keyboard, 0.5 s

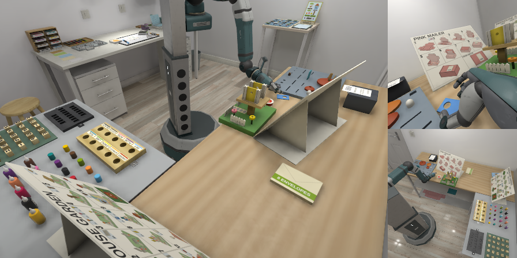R 450 516 980, 85 48 -20, -18 -10 -98, 40, tips 15 9 116, 15 85 116, 7 44 74. Base. Camera 1357, -1 62 79, 100 2 0

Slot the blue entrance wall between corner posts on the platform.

> d5 f8 s1 i2 q7 j18
